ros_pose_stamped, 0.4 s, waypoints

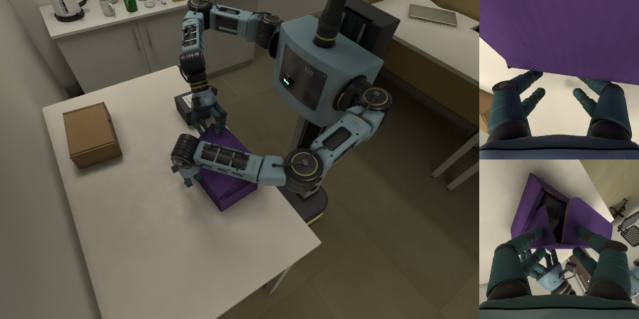R 414 -71 950, 5 56 -83, -62 67 41, 48, tips 19 -31 131, 19 33 131, -19 30 131, -19 -30 131. L 547 -17 857, -2 -34 -94, -6 94 -34, 46, tips 18 31 131, 19 -31 131, -19 -31 131, -19 31 131. Base. Camera 680 494 1618, -34 -49 -80, -85 53 3
right_pose: {position: {x: 0.4135, y: -0.0712, z: 0.9502}, orientation: {x: -0.306, y: 0.906, z: 0.266, w: 0.120}}
right_gripper: {position: 0.0477}
right_thumb: {thumb_x: 0.0187, thumb_y: -0.0311, thumb_z: 0.1313}
right_index: {index_x: 0.0186, index_y: 0.0328, index_z: 0.1309}
right_middle: {middle_x: -0.0186, middle_y: 0.0302, middle_z: 0.1311}
right_ring: {ring_x: -0.0186, ring_y: -0.0301, ring_z: 0.1309}
left_pose: {position: {x: 0.5472, y: -0.0174, z: 0.8570}, orientation: {x: 0.025, y: -0.985, z: 0.172, w: 0.016}}
left_gripper: {position: 0.0462}
left_thumb: {thumb_x: 0.0185, thumb_y: 0.0313, thumb_z: 0.1311}
left_index: {index_x: 0.0186, index_y: -0.0312, index_z: 0.1312}
left_middle: {middle_x: -0.0186, middle_y: -0.0308, middle_z: 0.1314}
left_ring: {ring_x: -0.0186, ring_y: 0.0313, ring_z: 0.1310}
base: {forward: 0.0000, left: 0.0000, turn_left: 0.000}

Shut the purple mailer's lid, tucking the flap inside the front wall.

right_pose: {position: {x: 0.4186, y: -0.0713, z: 0.9179}, orientation: {x: -0.324, y: 0.892, z: 0.239, w: 0.206}}
right_gripper: {position: 0.0357}
right_thumb: {thumb_x: 0.0187, thumb_y: -0.0312, thumb_z: 0.1312}
right_index: {index_x: 0.0186, index_y: 0.0289, index_z: 0.1309}
right_middle: {middle_x: -0.0186, middle_y: 0.0312, middle_z: 0.1311}
right_ring: {ring_x: -0.0186, ring_y: -0.0331, ring_z: 0.1312}
left_pose: {position: {x: 0.5458, y: -0.0180, z: 0.8535}, orientation: {x: 0.026, y: -0.984, z: 0.173, w: 0.016}}
left_thumb: {thumb_x: 0.0185, thumb_y: 0.0316, thumb_z: 0.1312}
left_index: {index_x: 0.0186, index_y: -0.0303, index_z: 0.1312}
left_middle: {middle_x: -0.0186, middle_y: -0.0307, middle_z: 0.1315}
left_ring: {ring_x: -0.0186, ring_y: 0.0312, ring_z: 0.1309}
base: {forward: 0.0000, left: 0.0002, turn_left: 0.000}
